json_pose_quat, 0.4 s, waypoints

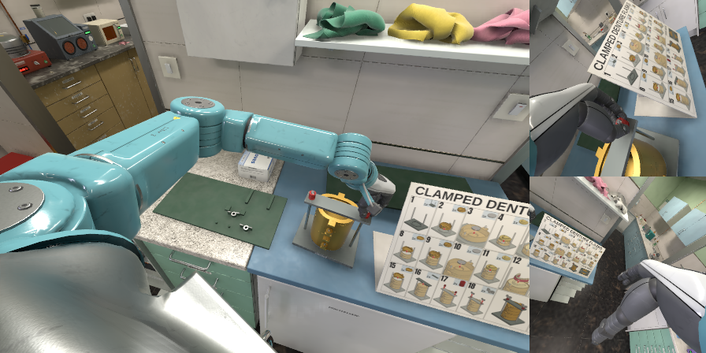R 251 -468 548, 0 0 -100, 100 1 0, 96, tips 15 -12 123, 21 106 124, 4 106 125. L 515 83 181, 0 -1 -100, -90 43 0, 8, tips 16 -34 124, 23 -56 125, 6 -58 124. Base. Head 40 44. Camera 85 53 638, 55 46 -70, 64 -77 0
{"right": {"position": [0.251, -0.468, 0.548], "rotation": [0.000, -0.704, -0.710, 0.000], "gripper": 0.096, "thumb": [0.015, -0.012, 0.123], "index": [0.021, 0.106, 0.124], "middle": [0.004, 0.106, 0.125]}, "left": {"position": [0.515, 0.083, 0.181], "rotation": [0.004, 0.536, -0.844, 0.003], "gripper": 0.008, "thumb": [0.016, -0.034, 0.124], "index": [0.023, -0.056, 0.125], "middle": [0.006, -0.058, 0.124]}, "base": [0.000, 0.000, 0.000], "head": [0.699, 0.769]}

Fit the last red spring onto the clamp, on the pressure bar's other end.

{"left": {"position": [0.520, 0.084, 0.179], "gripper": 0.013, "thumb": [0.016, -0.031, 0.124], "index": [0.022, -0.059, 0.125], "middle": [0.006, -0.061, 0.124]}}
